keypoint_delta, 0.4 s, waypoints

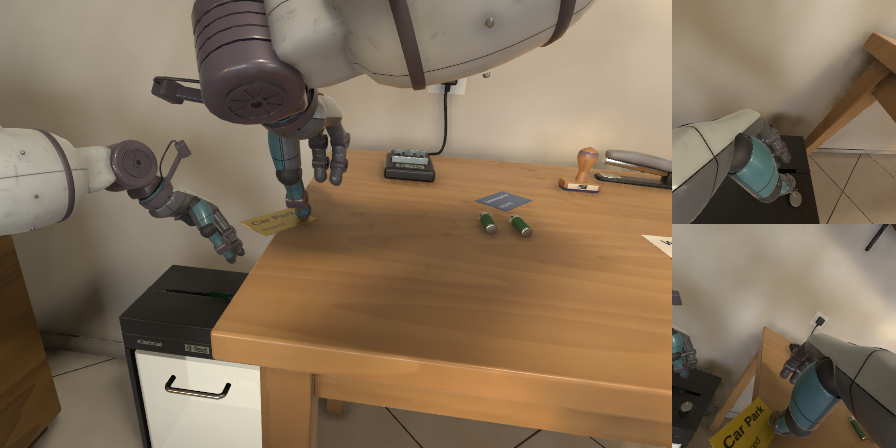R -20 178 535, 13 94 33, 35 -35 87, 57, tips 21 19 153, 30 96 155, 6 96 154. L -191 390 741, 65 71 -26, 0 -34 -94, 21, tips 21 -37 153, 30 -78 155, 6 -78 155. Camera 953, 2 40 92, 100 -5 0

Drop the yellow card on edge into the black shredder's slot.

R498505501499501498502496505t504497501m500500500 L514454476501457452501486447t500500500i500500500m500500500
